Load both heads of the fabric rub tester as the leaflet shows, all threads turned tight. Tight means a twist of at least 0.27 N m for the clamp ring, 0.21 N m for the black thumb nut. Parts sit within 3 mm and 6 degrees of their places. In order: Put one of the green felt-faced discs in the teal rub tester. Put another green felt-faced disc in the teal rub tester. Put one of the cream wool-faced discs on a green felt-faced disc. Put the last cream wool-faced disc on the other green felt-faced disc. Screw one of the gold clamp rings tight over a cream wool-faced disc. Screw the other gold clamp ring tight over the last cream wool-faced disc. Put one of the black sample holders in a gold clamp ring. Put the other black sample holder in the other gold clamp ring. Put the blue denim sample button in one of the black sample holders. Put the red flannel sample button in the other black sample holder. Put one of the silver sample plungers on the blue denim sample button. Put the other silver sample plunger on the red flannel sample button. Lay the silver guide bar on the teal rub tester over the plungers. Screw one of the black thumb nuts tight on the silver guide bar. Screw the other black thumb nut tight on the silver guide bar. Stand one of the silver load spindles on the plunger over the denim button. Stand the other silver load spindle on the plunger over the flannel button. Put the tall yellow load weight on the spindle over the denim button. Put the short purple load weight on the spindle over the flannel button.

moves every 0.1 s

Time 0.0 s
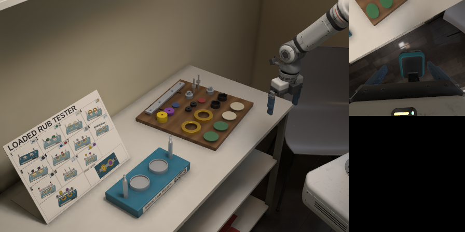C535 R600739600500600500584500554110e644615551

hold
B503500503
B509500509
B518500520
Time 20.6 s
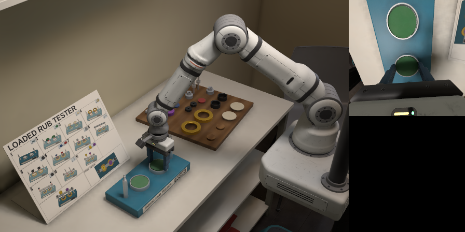C535 R488784572500600500419500559060e543651571

hold
hold
hold
hold
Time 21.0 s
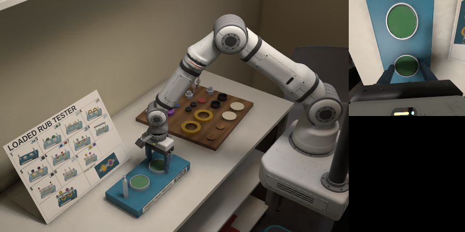C535 R487784572500600500419500559070e543651571

hold
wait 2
R502493501
R505486505500500500503
R515487518
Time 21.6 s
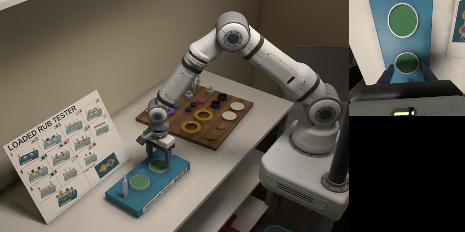C535 R489780574500600500419500558070e544649571

R526494531
R533498540
R536498543
R537498543
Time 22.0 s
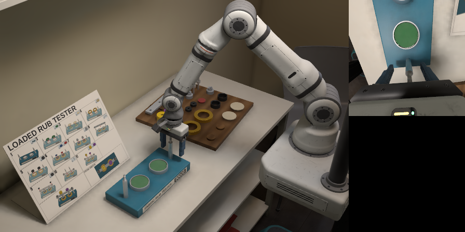C535 R502779590500600500419500559073e550643580

R537498544
R537499544
R537498543
R537498543
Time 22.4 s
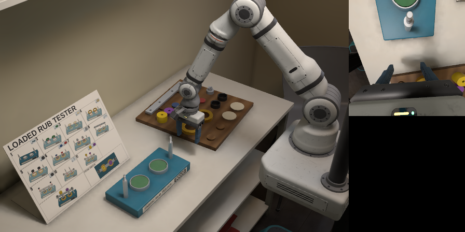C535 R517779608500600500419500559073e557639591

R537498543
R537499544
R537499544
R536499544
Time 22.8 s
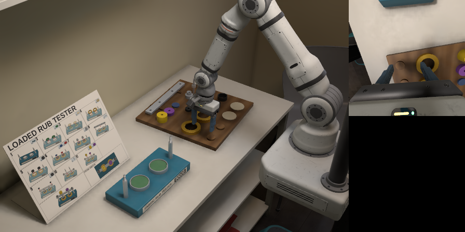C535 R532778626500600499419500559073e566637603

R536498543
R537498543
R537498543
R537498544
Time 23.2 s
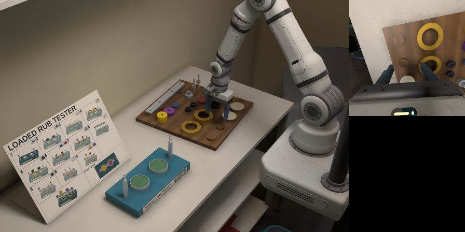C535 R547778644499600499419500559073e575636614

R536500543
R534505541
R530511536
R519518522
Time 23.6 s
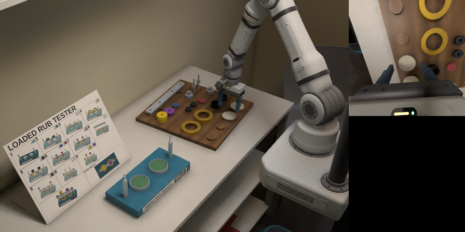C535 R560781660499600499419500559073e583638625

R508521509
R501515501
hold
hold
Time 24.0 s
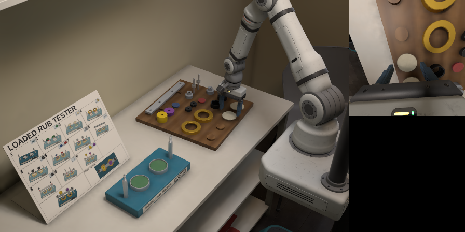C535 R561786661500600500419500559073e582643629

hold
hold
hold
R500506500
R499512500
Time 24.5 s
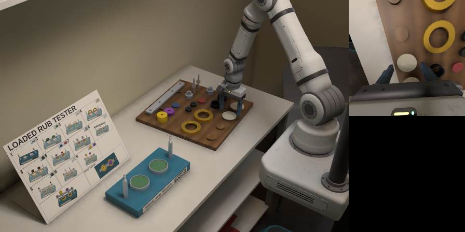C535 R561786661500600500419500559073e582643630

R499514500
R500510500
R501505500
R500502500
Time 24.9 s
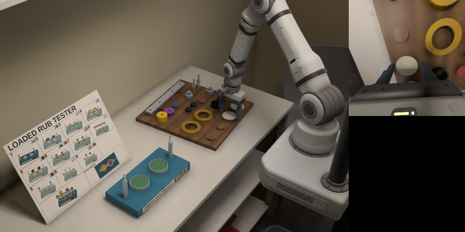C535 R561791661500600500419500559073e581646632

R500501500
R500500500500500500479
hold
hold
